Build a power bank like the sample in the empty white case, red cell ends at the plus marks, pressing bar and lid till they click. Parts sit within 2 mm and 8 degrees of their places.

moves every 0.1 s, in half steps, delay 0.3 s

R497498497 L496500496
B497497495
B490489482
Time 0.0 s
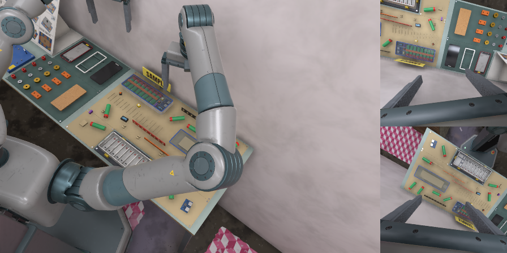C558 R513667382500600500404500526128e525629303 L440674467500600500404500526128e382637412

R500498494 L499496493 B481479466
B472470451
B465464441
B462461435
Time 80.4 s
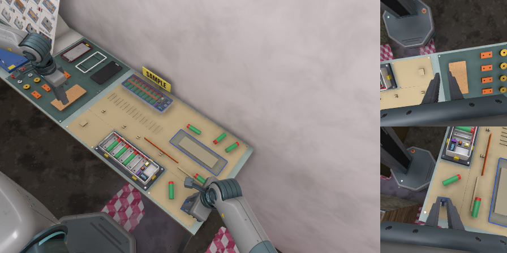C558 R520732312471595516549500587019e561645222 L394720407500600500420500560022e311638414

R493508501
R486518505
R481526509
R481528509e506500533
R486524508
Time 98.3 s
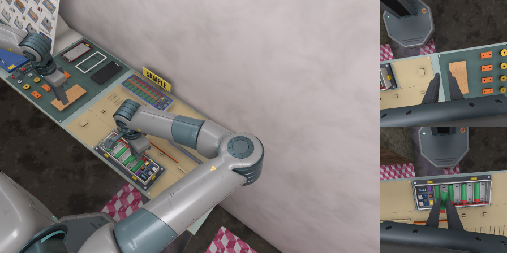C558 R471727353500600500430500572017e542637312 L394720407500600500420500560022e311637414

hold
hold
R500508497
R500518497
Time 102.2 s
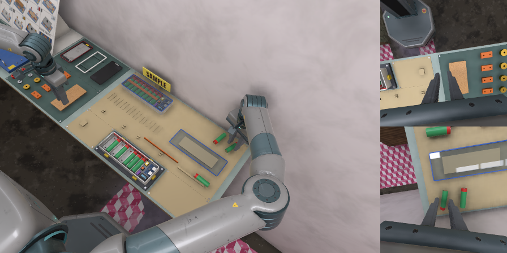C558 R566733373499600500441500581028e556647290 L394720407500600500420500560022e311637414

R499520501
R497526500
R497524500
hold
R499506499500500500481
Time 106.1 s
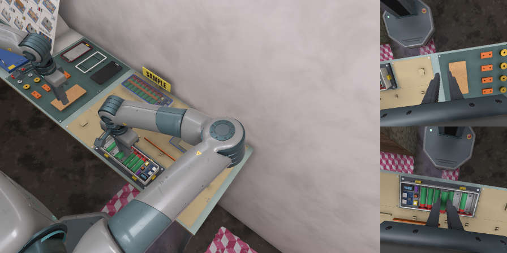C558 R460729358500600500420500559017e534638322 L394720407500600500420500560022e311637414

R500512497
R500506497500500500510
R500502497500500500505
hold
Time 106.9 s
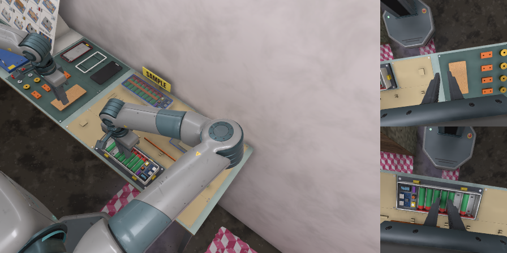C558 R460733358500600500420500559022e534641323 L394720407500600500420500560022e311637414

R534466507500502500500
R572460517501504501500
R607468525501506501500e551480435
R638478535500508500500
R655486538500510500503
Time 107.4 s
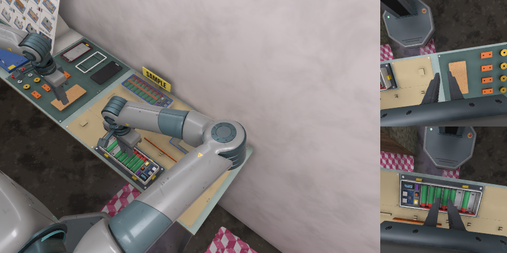C558 R463730359500600500420500560022e535640321 L394720407500600500420500560022e311637414

R662492539500510500500
R666496541501510499500
R666496541501510499500
R667498540501510499500e527508455
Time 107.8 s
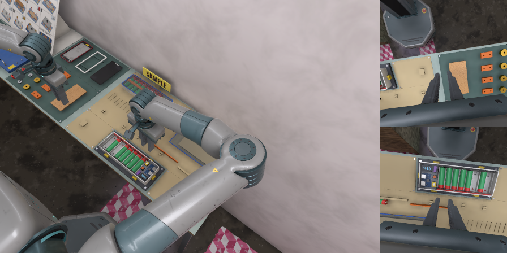C558 R485727365499600500423500563025e544637310 L394720407500600500420500560022e311637414

R667498542501510499500
R667500542501510499503
R666502541501510499500
R662506539500508497500
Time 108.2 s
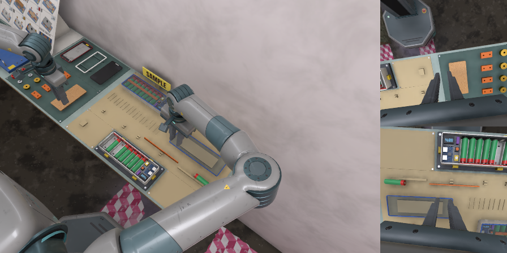C558 R511726372499600500426500567025e551639300 L394720407500600500420500560022e311637414

R646514535500508497500
R625520530
R594528524503506497500
R566534517
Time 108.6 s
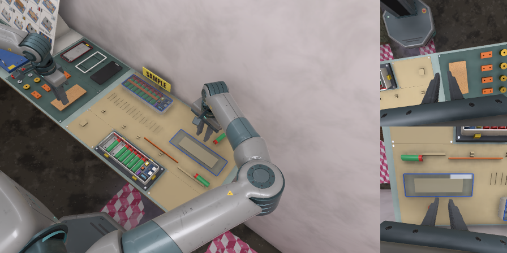C558 R537727379499600499430500571028e552642296 L394720407500600500420500560022e311637414

R537526509
hold
R506506500
hold
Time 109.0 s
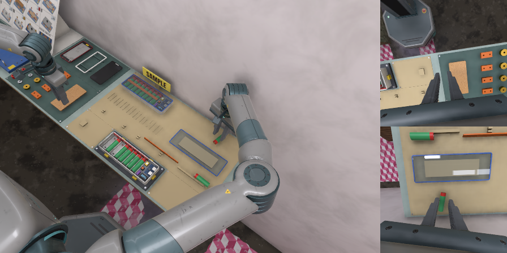C558 R552732382499600500432499573028e552646298 L394720407500600500420500560022e311637414

R500500497
hold
R500500497
R500508497
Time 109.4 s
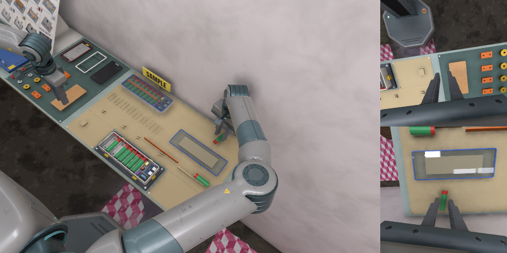C558 R554733383500600500432500573028e552648299 L394720407500600500420500560022e311637414

R499518499
R499524499
R499522499
R500516497
R500508497500500500482
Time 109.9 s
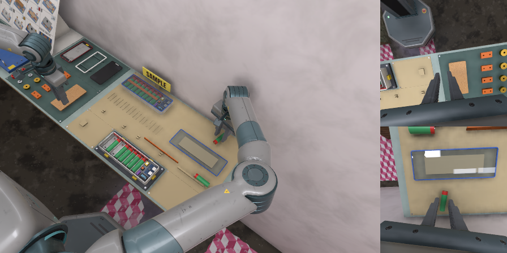C558 R554735383500600500432500573028e552648299 L394720407500600500420500560022e311637414

hold
hold
hold
R497494497
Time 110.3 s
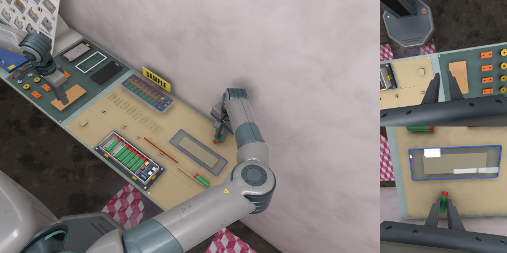C558 R554738383500600500432500573017e551650299 L394720407500600500420500560022e311637414

R493474496500506500500
R482452495500514500500e499466499
R451436489500540500500
R417434482500568500500
R392448476500588500500
R380462476499600501500
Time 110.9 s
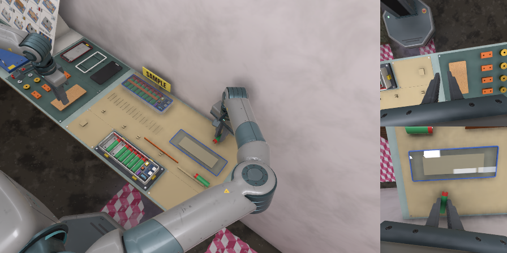C558 R553735383500600500434500575017e551648299 L394720407500600500420500560022e311637414

R376476474499604501500
R373486474500606503500
R371490474500606503500e484470521
R368494471500608503500
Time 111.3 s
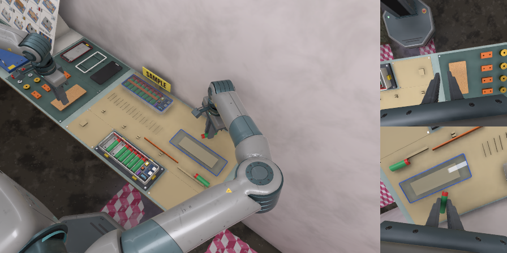C558 R538726380501600501470500595017e552640298 L394720407500600500420500560022e311637414

R368496471499610501500
R365498471499612501500
R368498471500612500500
R366498473501612501500
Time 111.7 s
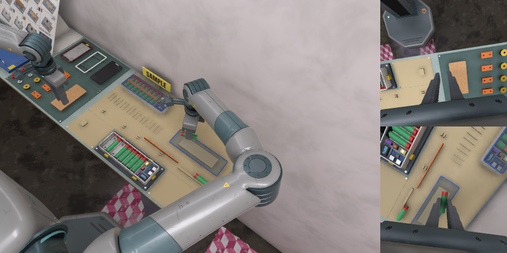C558 R518725377500600500528500596017e550635300 L394720407500600500420500560022e311637414

R366498473501612501500e456478555
R366500473500612503500e450480561
R368500471499612501500e443478565
R368502471499612501500e437480568
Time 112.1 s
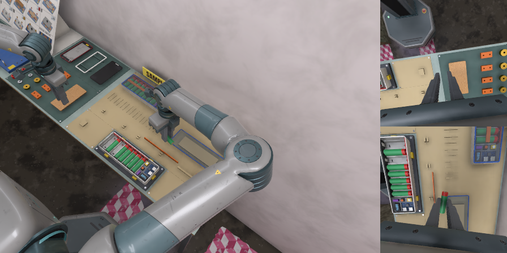C558 R497724373501600500578499562017e544631307 L394720407500600500420500560022e311637414

R371504471500610500500
R378508473501604501500
R389512476501594501500
R410518481501578501500
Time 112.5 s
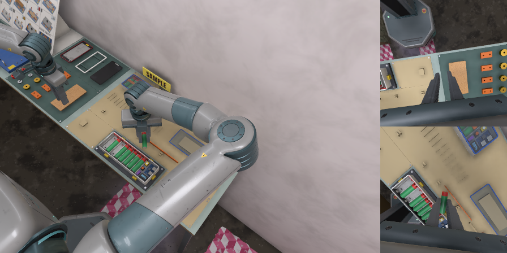C558 R475725369500600500600500505017e536627317 L394720407500600500420500560022e311637414

R433520484500558500500
R459516489500536500500
hold
hold
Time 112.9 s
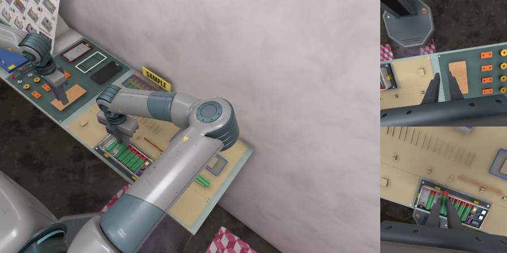C558 R455727365500600500587500450017e523626329 L394720407500600500420500560022e311637414

hold
R499498496
hold
R500500497
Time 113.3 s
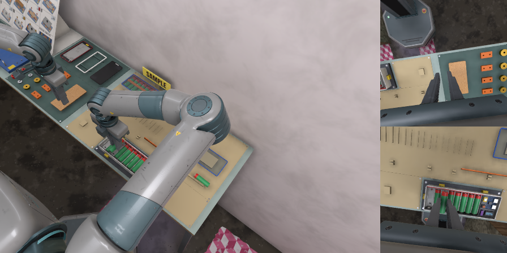C558 R452729365500600500580500441017e522627331 L394720407500600500420500560022e311637414

R500508497
R501518499
R501522499
R501518499e498510504
hold
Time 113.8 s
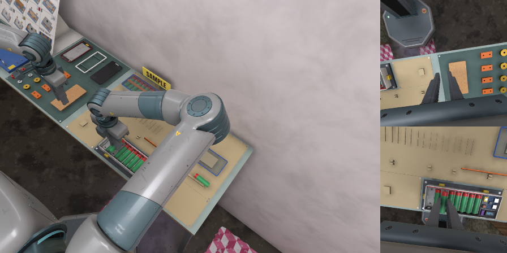C558 R452730364500600500580500441017e521627331 L394720407500600500420500560022e311637414

R500504497500500500510
R500500497500500500505
hold
hold
